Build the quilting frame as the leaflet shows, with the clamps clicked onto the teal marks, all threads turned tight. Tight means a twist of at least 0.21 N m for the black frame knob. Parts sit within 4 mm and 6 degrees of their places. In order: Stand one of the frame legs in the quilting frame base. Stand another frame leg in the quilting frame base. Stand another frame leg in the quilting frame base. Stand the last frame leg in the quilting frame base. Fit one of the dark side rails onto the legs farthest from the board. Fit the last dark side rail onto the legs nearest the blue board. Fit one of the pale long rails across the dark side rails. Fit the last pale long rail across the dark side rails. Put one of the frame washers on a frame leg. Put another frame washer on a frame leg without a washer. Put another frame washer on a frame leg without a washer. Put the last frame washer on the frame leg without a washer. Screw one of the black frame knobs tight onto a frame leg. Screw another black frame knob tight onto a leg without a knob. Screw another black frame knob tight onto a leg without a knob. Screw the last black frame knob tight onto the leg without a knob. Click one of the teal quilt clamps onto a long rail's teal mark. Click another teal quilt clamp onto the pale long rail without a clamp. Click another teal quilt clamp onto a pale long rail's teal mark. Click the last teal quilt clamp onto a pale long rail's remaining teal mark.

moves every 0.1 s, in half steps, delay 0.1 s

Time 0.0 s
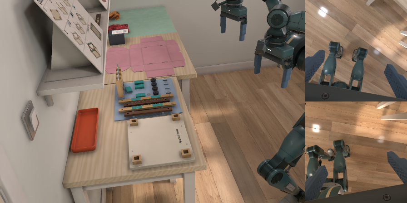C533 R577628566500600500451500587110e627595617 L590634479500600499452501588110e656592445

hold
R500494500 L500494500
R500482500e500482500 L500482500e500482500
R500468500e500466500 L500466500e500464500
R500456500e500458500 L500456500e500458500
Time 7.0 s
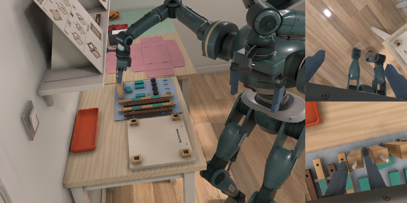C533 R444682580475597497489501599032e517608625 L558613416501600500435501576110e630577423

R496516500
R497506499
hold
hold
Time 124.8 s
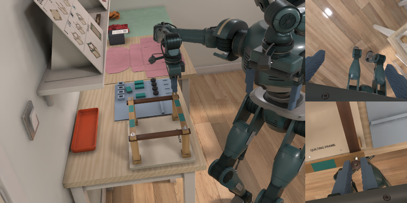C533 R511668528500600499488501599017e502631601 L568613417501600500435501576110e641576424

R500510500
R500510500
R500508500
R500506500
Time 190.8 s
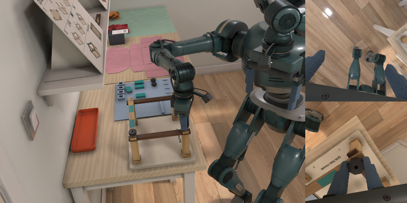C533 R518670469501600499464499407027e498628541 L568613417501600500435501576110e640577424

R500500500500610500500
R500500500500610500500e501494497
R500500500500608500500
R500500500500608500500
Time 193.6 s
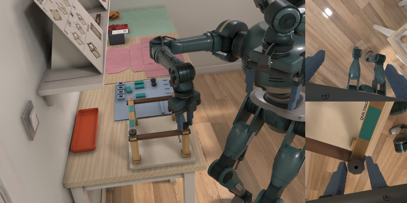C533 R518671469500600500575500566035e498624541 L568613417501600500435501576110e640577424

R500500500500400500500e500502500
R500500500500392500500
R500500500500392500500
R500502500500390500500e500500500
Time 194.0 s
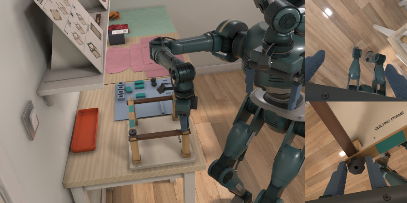C533 R518671469500600499510501600035e498625541 L568613417501600500435501576110e640577424

R500500500500390500500
R500500500500390500500
R500500500500392500500
R500500500500392500500e500500500
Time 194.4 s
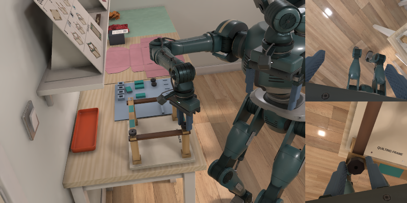C533 R518671469500600499432501574035e498626541 L568613417501600500435501576110e640577424

R500500500500390500500
R500500500500390500500
R500500500500392500500
R500500500500392500500e500500500
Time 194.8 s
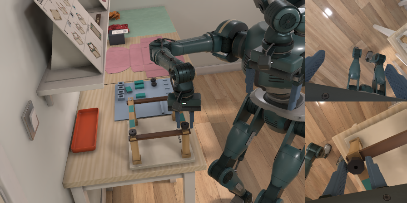C533 R518671468501600499401501489035e498627541 L568613417501600500435501576110e640578424

R500500500500390500500
R500500500500390500500
R500500500500390500500
R500500500500392500500e501498497
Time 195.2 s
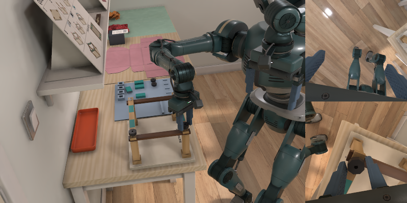C533 R518671469501600499434500425035e498628541 L568613417501600500435501576110e640577424

R500500500498392501500
R500500500498390501500
R500502500500390500500
R500500500500390500500e501496497
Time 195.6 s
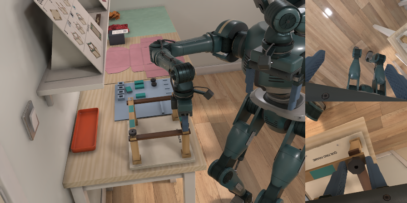C533 R518671469501600499511499401035e498628541 L568613417501600500435501576110e640577424

R500500500500390500500
R500500500500392500500
R500500500500394500500
R500500500500410500500
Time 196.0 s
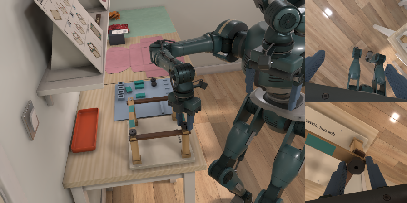C533 R518671468501600500581499441035e498628541 L568613417501600500435501576110e640577424

R500500500500434500500e500496500
R500500500500464500500
hold
hold
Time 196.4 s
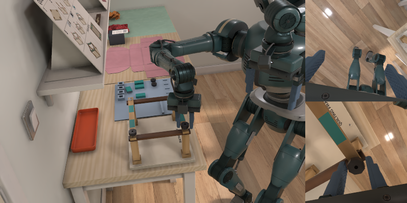C533 R518671468501600500598499479035e498628540 L568613417501600500435501576110e640577424

R500500500500500500500
hold
R500500500500500500465
hold
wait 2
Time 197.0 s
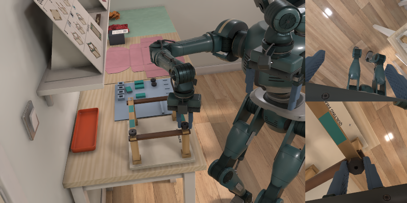C533 R518671468501600500598499479027e498628540 L568613417501600500435501576110e640577424

R500500500500504500500
R500500500500526500500
R500500500500552500500
R500500500500580500500
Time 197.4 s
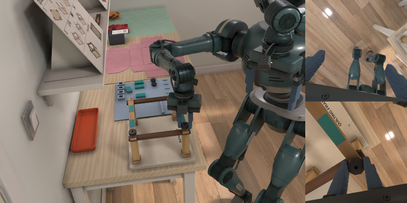C533 R518671469501600500596499471027e498628540 L568613417501600500435501576110e640577424

R500500500500600500500e500496500
R500500500500608500500
R500500500500610500500
R500500500500610500500e500498500
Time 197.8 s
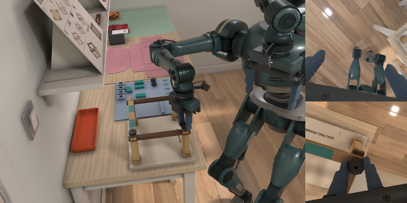C533 R518671469501600500554499416027e498628541 L568613417501600500435501576110e640577424

R500500500500608500500
R500500500500608500500
R500500500500610500500e501492497
R500500500501610502500
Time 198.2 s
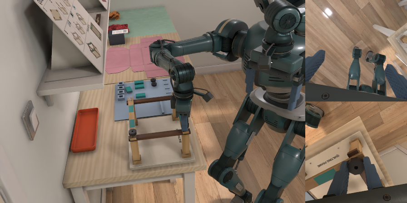C533 R518671469501600499464500407027e498628541 L568613417501600500435501576110e640577424

R500500500500604500500
R500500500500578500500
R500500500500552500500
R500500500500538500500
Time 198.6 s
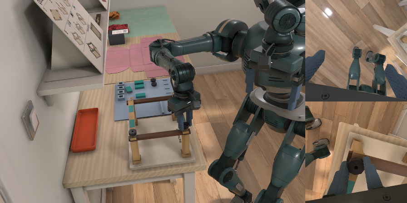C533 R518671468501600499413500450027e498628541 L568613417501600500435501576110e640577424

R500500500500536500500
R500500500500536500500e501492497
R500500500500540500500
R500500500500566500500
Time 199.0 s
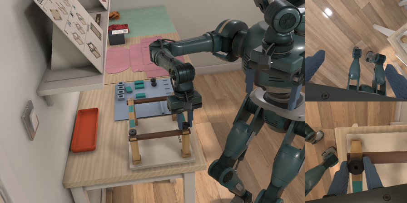C533 R518671468501600499403500476027e498627541 L568613417501600500435501576110e640577424

R500500500500594500500
R500500500500608500500e501494497
R500500500502610499500
R500500500500610500500
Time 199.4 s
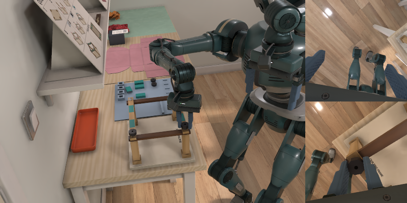C533 R518671468500600499411501546027e498626541 L568613417501600500435501576110e640577424

R500500500500608500500e501494497
R500500500500608500500
R500500500500610500500
R500500500500610500500
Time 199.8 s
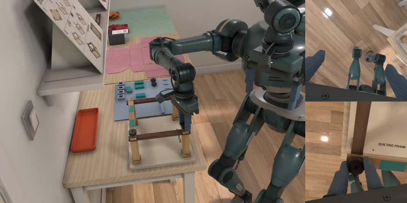C533 R518671468500600499464501593027e498626541 L568613417501600500435501576110e640577424

R500500500500610500500e500492504
R500500500500610500500
R500500500499606498500
R500500500500588500500
